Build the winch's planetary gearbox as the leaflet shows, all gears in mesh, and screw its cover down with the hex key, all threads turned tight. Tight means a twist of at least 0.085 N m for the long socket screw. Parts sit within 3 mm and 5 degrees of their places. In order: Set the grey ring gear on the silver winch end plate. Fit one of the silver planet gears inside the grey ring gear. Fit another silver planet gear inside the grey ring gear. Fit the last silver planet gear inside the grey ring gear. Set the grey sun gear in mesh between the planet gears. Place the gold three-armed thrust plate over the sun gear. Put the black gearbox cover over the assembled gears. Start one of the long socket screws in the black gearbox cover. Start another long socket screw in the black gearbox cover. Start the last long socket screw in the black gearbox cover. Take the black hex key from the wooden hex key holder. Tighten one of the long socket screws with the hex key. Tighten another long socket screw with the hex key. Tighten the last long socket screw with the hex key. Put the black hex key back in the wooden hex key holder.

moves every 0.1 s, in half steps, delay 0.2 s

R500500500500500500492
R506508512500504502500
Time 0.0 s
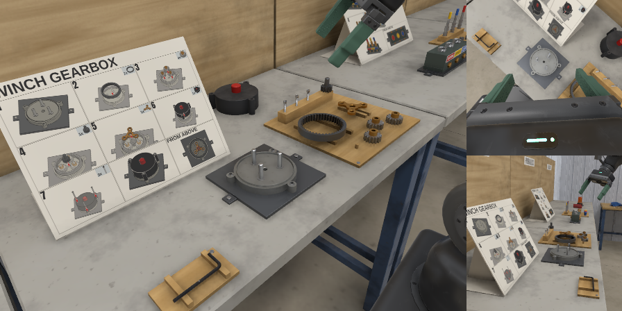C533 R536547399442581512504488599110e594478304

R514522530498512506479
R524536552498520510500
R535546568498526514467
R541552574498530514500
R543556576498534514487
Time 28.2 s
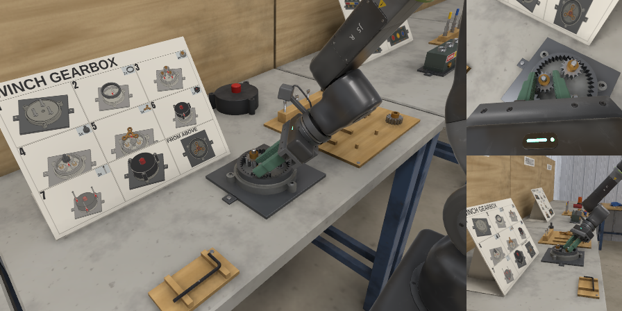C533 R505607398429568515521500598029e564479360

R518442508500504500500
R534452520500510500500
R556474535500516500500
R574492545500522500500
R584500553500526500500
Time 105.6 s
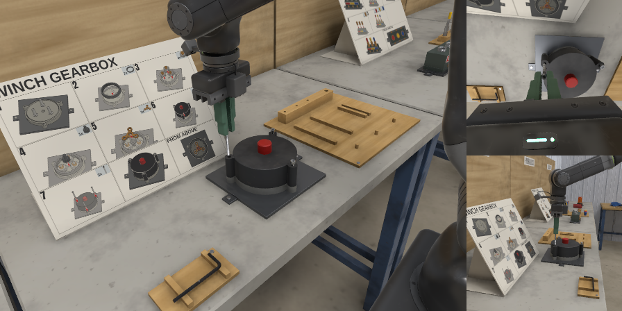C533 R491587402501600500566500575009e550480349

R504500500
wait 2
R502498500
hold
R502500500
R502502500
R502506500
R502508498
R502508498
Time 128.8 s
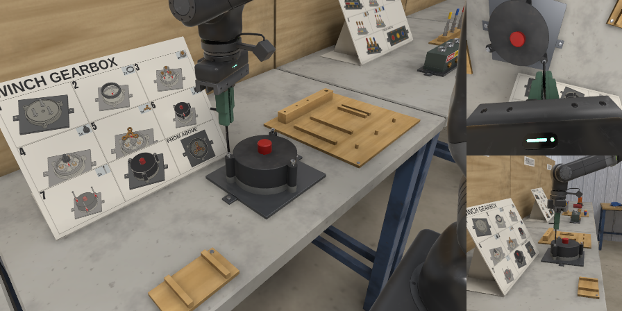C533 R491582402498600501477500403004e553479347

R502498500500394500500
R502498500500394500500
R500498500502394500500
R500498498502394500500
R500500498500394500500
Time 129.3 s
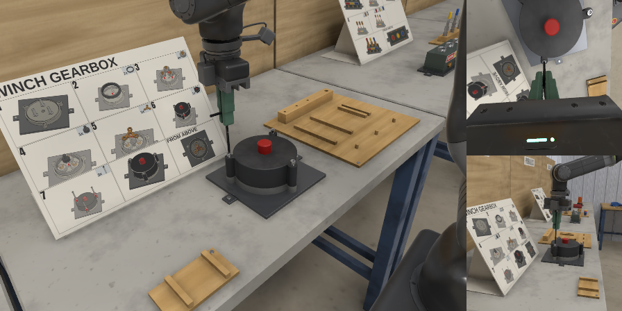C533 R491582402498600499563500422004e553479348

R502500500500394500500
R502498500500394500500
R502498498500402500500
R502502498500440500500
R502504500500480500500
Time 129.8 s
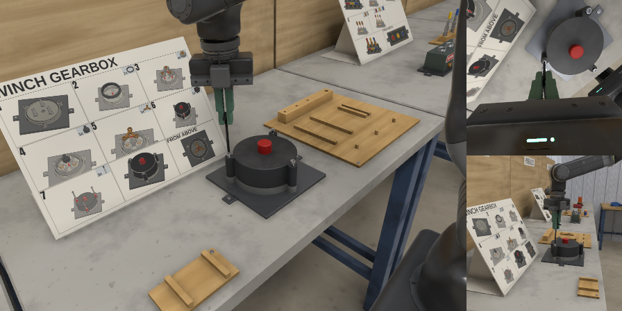C533 R491582402500600498598500521004e552480348

R502504500
R502504498500504500500
R502504498500510500500
R502504500500514500500
R502504500500510500500
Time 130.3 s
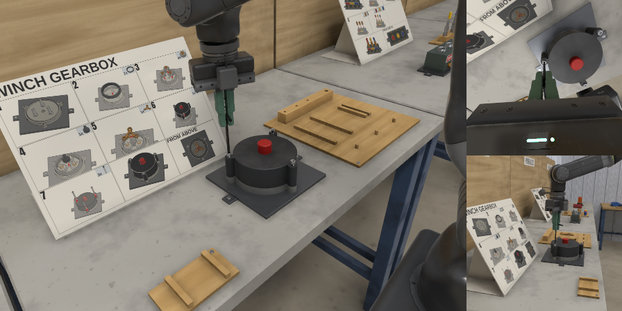C533 R491583402501600498597500526004e551480349

hold
hold
R502500498500550500500
R502500498500598500500
R502500498500612500500
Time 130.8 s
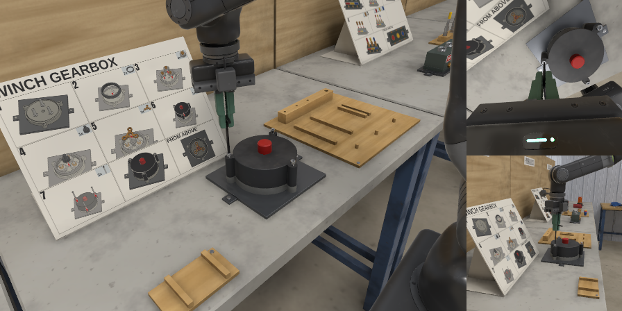C533 R491583402500600498599500517004e551480349

R502500498500614500500
R502500498500616500500
R502500500500614500500
R502500500500614500500
R502500498500614500500
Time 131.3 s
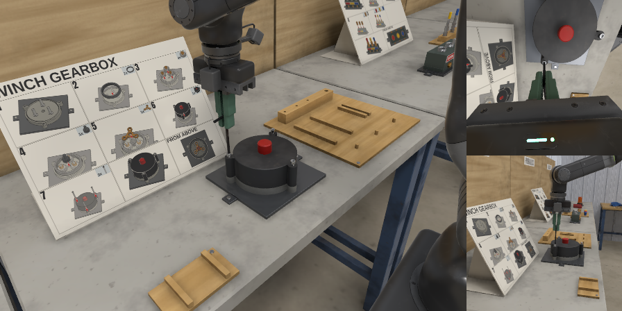C533 R491583402498600500561501421004e552480348

R502500498500614500500
R502500498500616500500
R502500498500616500500
R502500498500614500500
R502500500498614500500
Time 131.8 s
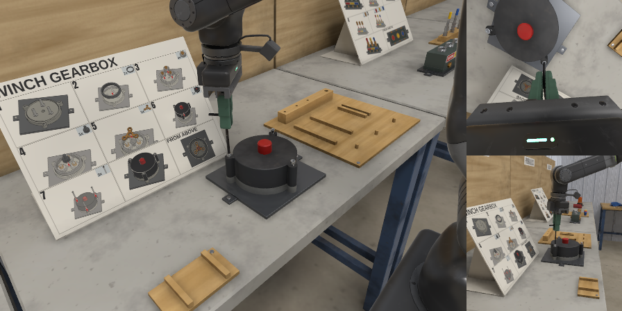C533 R491583402499600502447501415004e552479348

R502500500498614500500
R502500498500614500500
R502500498500616500500
R502500498500616500500
R502500498500614500500
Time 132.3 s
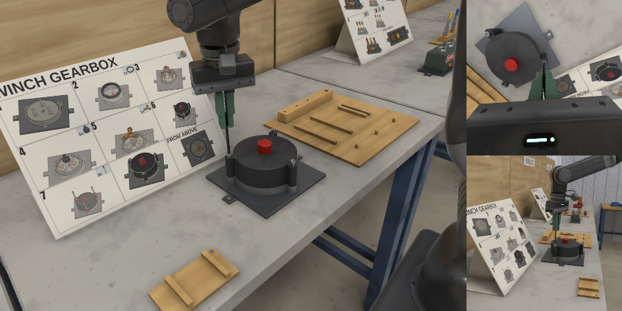C533 R491584402501600502400501497004e551480348

R502500498500614500500
R502500498500614500500
R502500498500614500500
R502500498500614502500
R502500500500616502500
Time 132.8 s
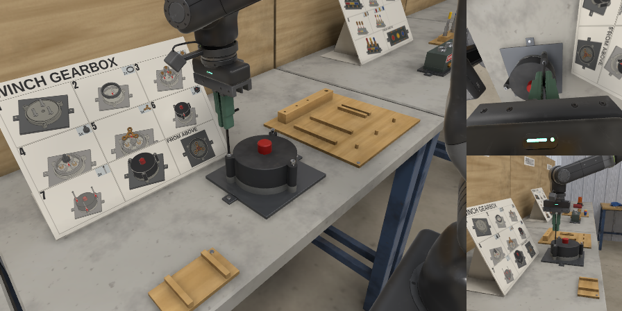C533 R491584402502600501452500588004e551480348

R502500500500606500500
R500496498500560500500
R502494498500512500500
R502490498500494500500
R502488498500486500500
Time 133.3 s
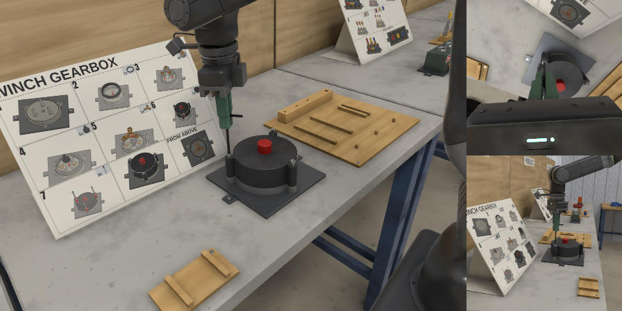C533 R491583402502600499530500596004e551480349

R502492500500452500500
R502498500500414500500
R500500498498398500500
R502498498498394500500
R502498500500394500500
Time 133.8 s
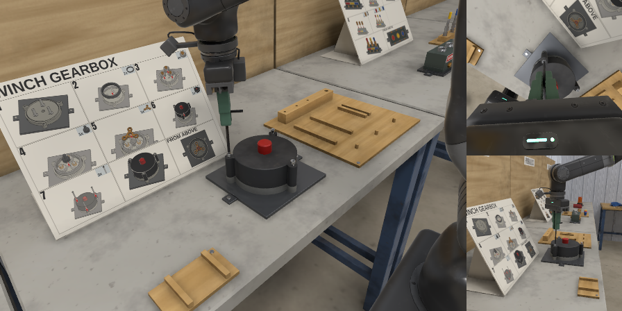C533 R491582402502600500483500599004e551480348

R502498500500394502500
R502498498500394500500
R502498498500394500500
R502498500500394500500
R502498500500394500500
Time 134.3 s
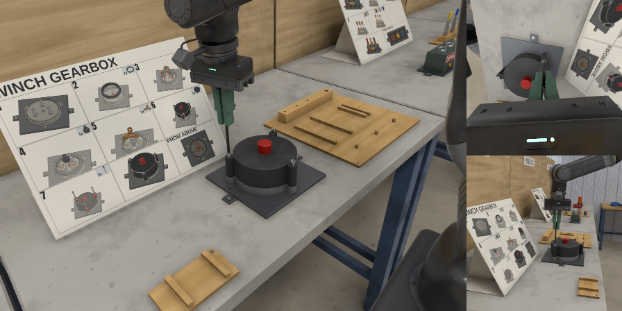C533 R491582402502600502407501538004e552479347

R502500500500394500500
R502500498500394500500
R502498498500394500500
R502498500500394500500
R502500500500394500500
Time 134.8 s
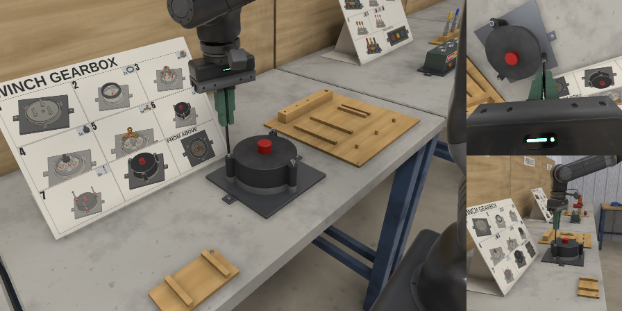C533 R491582402499600502419501441004e553479347

R502500500500394500500
R502498500500394500500
R502498500500394500500
R502498498500394500500
R502498498500394500500
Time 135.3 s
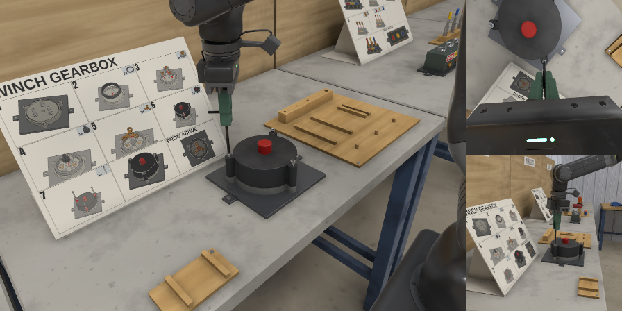C533 R491582402498600500507500400004e553479348

R500498500500394500500
R500500500500394500500
R502500500500394500500
R502498498500394500500
R502498498500394500500
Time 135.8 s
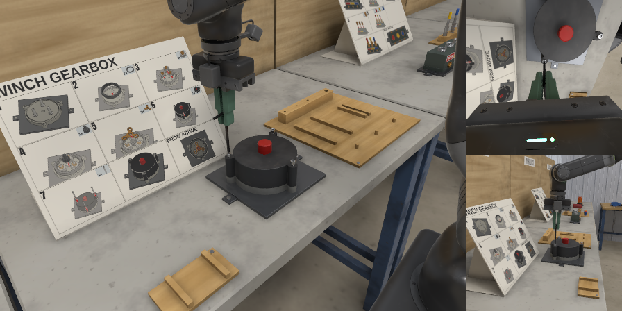C533 R491582402499600498593500463004e552480348

R502500498500402502500
R502502500500440502500
R502502500500480500500
R502504500
R502504498500504500500
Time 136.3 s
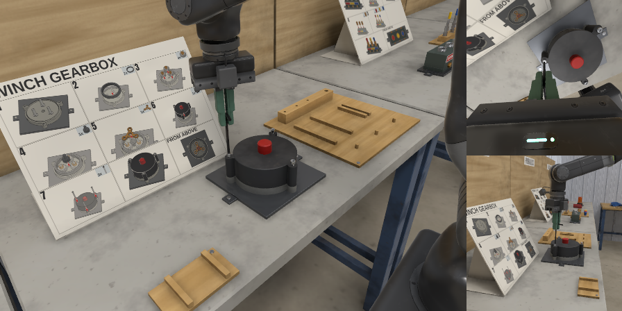C533 R491582402500600498596501529004e551480349

R502504498500510500500
R502504498500514500500
R502504498500510500500
hold
hold
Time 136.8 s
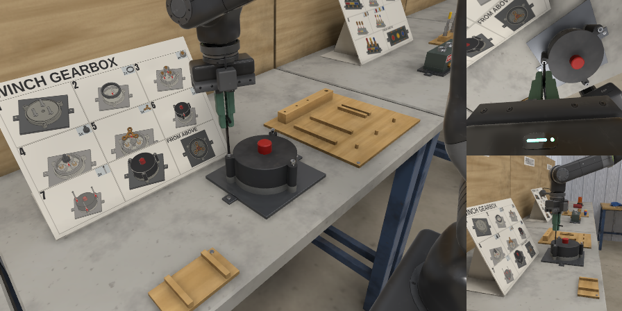C533 R491584402500600498597500522004e551480349

R502500498500550500500
R502500498500598500500
R502500500500612500500
R502500500498614500500
R502500498500616500500
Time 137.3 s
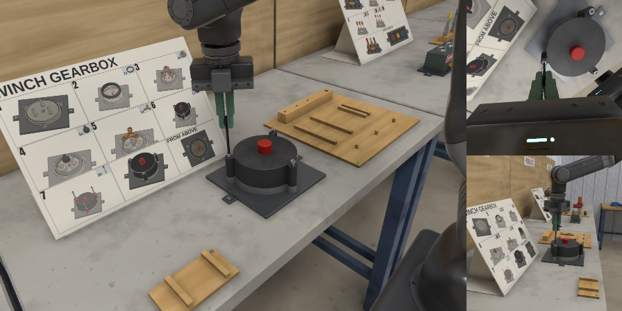C533 R491584402499600499597500475004e552480349

R502500498500614500500
R502500498500614500500
R502500498500616500500
R502500498500614500500
R502500500498614500500
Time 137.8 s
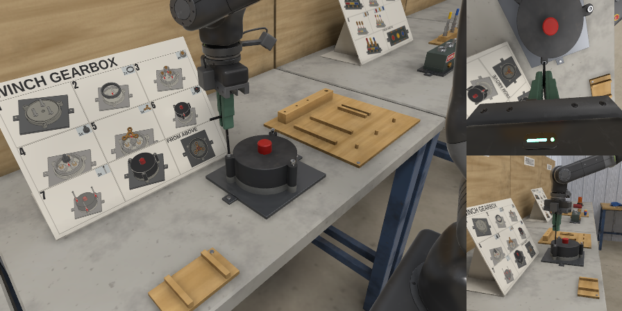C533 R491584402498600501521501402004e552479348

R502500500498616500500
R502500498500616500500
R502500498500614500500
R502500498500614500500
R502500498498614500500
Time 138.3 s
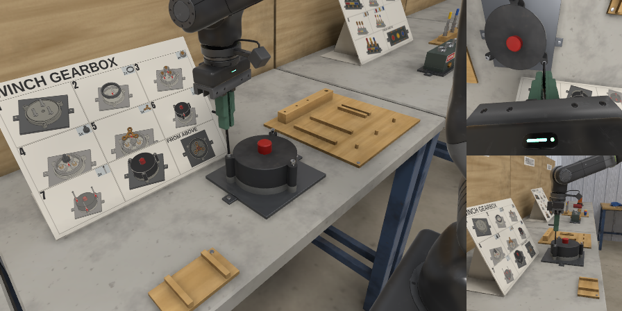C533 R491584402499600502423501437004e552479348

R502500498500614500500
R502500498500614500500
R502500498500614500500
R502500498498616500500
R502500498498616500500
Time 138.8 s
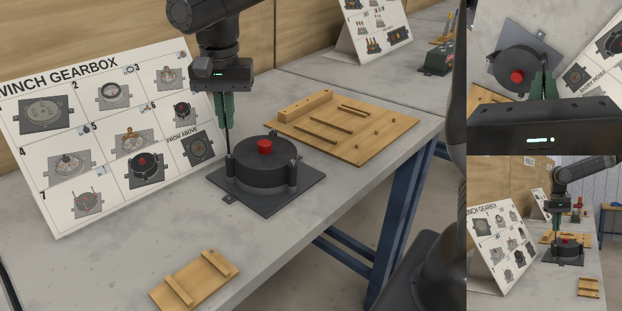C533 R491584402502600502408501540004e551480348

R502500498500614500500
R502500498500614500500
R502500498500614500500
R502500500500606500500
R502496498500560500500
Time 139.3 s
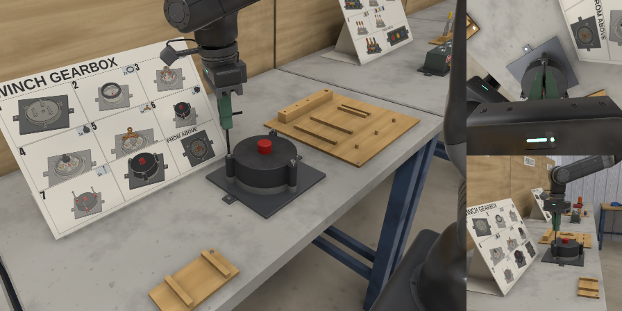C533 R491584402502600500505500600004e550480349

R502494498500512500500
R502490498500494500500
R502488498500486500500
R502492500500452502500
R502498500500414502500
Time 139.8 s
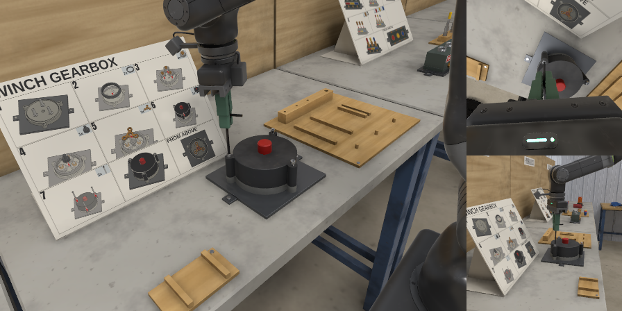C533 R491582402502600499525500597004e551480349

R502500500500398500500
R502498498500394500500
R502498498500394500500
R502498498500394500500
R500498500500394500500
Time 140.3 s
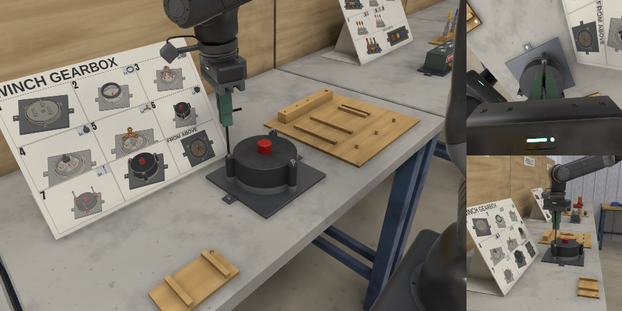C533 R491582402502600501438500578004e552480348

R500498500500394500500
R502498500500394500500
R502498498500394500500
R502500498500394500500
R502500500500394500500
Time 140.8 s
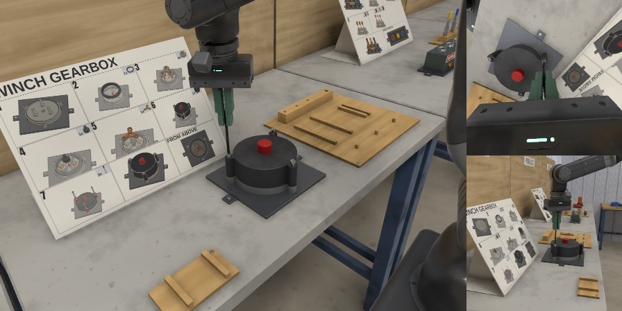C533 R491582402500600502400500498004e552479347

R502498500500394500500
R502498500500394500500
R502498500500394500500
R502498498500394500500
R502500498500394500500
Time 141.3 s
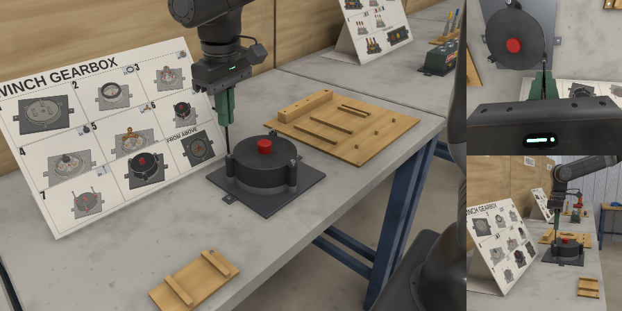C533 R491582402499600501449500414004e553479348

R502500500500394500500
R502498500500394500500
R502498500500394500500
R502498498500394500500
R502498498500394500500
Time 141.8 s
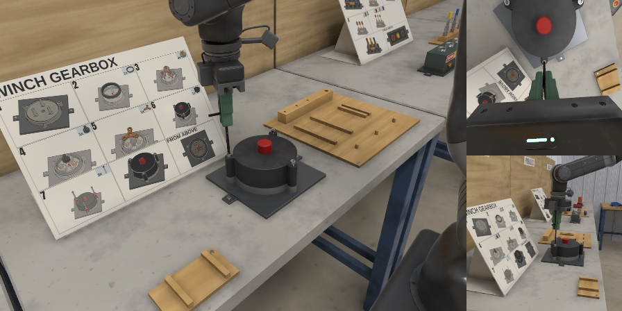C533 R491582402498600499546500411004e553479348

R500498500500394500500
R500500500500394502500
R502500500500394502500
R504500498500402500500
R502500498500440500500
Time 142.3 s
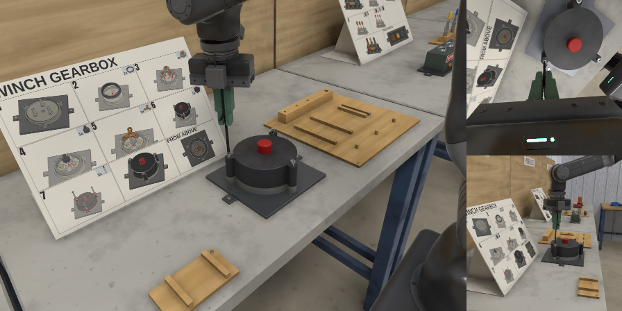C533 R491582402499600498600500493004e552480349

R502502498500480500500
R502504500
R502504500500504500500
R502506500500510500500
R502506498500514500500
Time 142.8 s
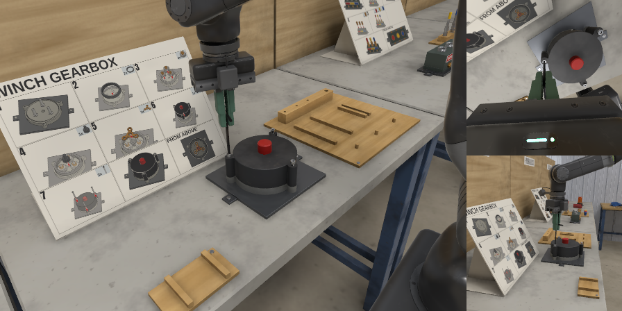C533 R491583402500600498596500529004e551480349

R502502498500510500500
R502500498500504500500
hold
hold
R502500498500548500500
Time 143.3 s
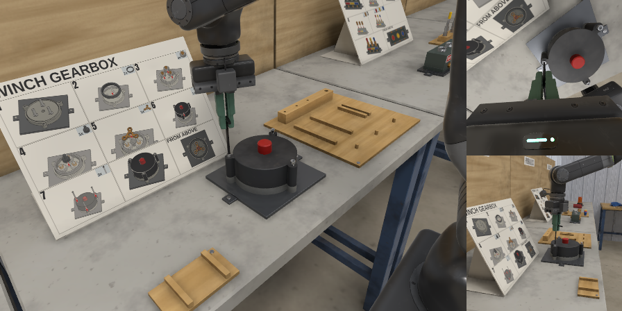C533 R491584402500600498598500521004e551480349

R502500498500598500500
R502500498500614500500
R502500500500614500500
R502500500500614500500
R502500500500614500500
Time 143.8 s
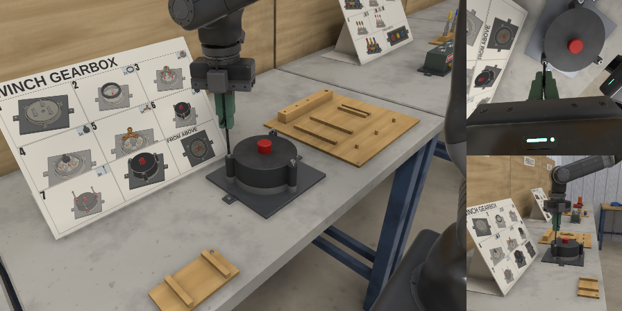C533 R491584402499600499589501454004e552480348

R502500498500614500500
R502500498500614500500
R502500498500616500500
R502500500498616500500
R502500500498614500500
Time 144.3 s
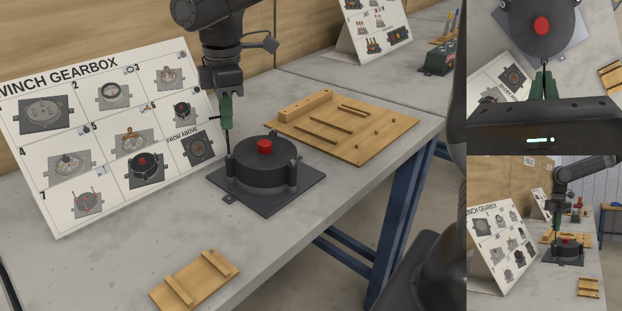C533 R491584402498600501500501400004e552479348

R502500498500614500500
R502500498500614500500
R502500498500614500500
R502500498500616500500
R502500498500616500500
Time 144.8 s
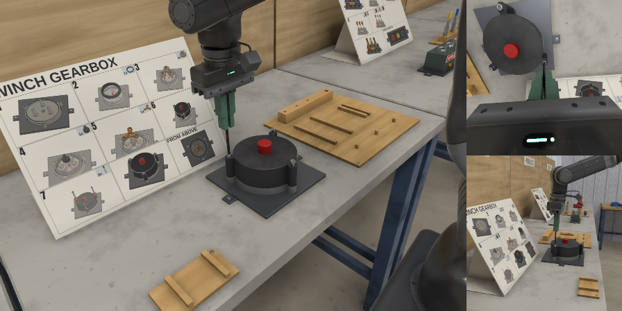C533 R491584402500600502406501465004e552480348

R502500498500614500500
R502500498500614500500
R502500498500614500500
R502500498500614502500
R502500500500616502500
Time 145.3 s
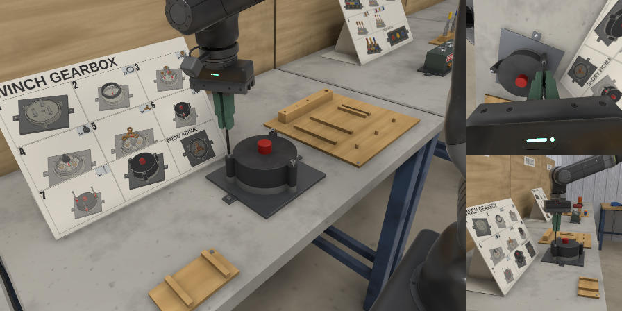C533 R491584402502600502419500559004e551480348

R502500500498616500500
R502500500498614500500
R502500498500604500500
R502496498502560500500
R502494498500512500500
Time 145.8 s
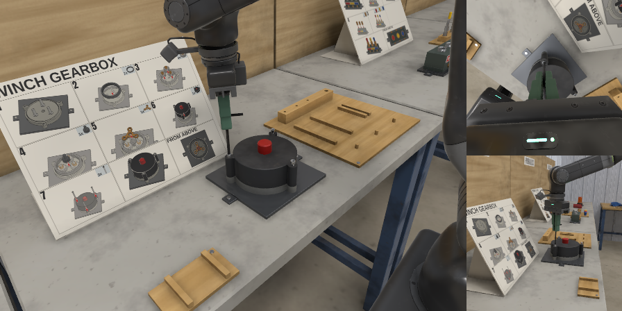C533 R491584402502600499523501597004e550480349

R502490498500494500500
R502488498500488500500
R502492498500452500500
R502498500500414500500
R500500500500398500500
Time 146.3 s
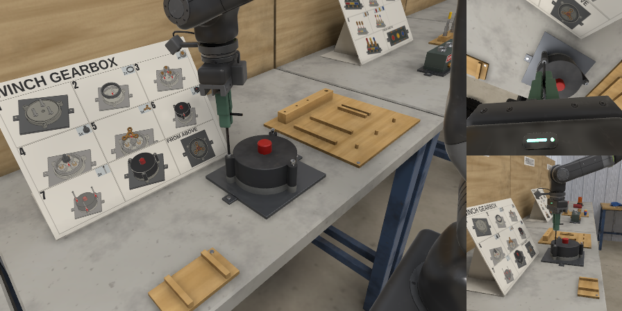C533 R491582402502600499521500598004e551480348

R502498500500394500500
R502498498500394500500
R502498498498394500500
R502498500498394500500
R502498500500394500500
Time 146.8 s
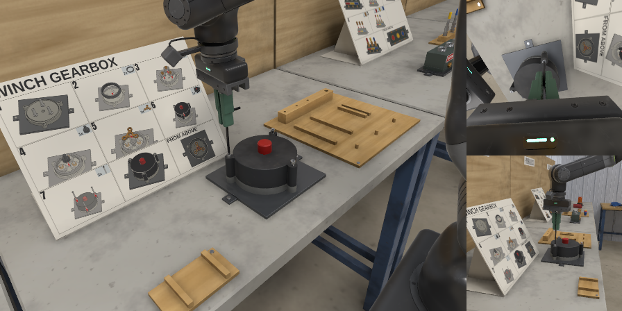C533 R491582402502600501430500572004e551480348

R502498498500394500500
R502498498500394500500
R502500500500394500500
R502500500500394500500
R502498500500394500500
